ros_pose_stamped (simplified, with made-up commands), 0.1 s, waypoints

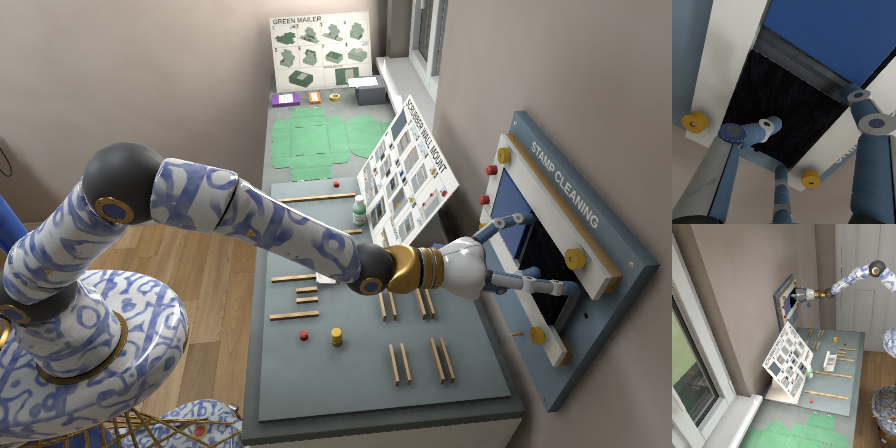R 836 -81 322, 99 -1 -11, 11 -1 99, 93, tips 0 -12 146, 68 34 148, -68 34 148. Base. Camera 528 -475 801, 3 74 -67, 100 -9 -4
pose: {position: {x: 0.8362, y: -0.0812, z: 0.3216}, orientation: {x: 0.532, y: 0.523, z: 0.471, w: 0.472}}
gripper: {position: 0.0933}
thumb: {thumb_x: 0.0000, thumb_y: -0.0117, thumb_z: 0.1465}
index: {index_x: 0.0684, index_y: 0.0339, index_z: 0.1477}
middle: {middle_x: -0.0677, middle_y: 0.0343, middle_z: 0.1476}
base: {forward: 0.0000, left: 0.0000, turn_left: 0.000}

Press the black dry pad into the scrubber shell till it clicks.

pose: {position: {x: 0.8374, y: -0.0825, z: 0.3192}, orientation: {x: 0.507, y: 0.500, z: 0.494, w: 0.498}}
thumb: {thumb_x: 0.0000, thumb_y: -0.0124, thumb_z: 0.1469}
index: {index_x: 0.0668, index_y: 0.0361, index_z: 0.1467}
middle: {middle_x: -0.0677, middle_y: 0.0344, middle_z: 0.1476}
base: {forward: 0.0000, left: -0.0001, turn_left: 0.000}
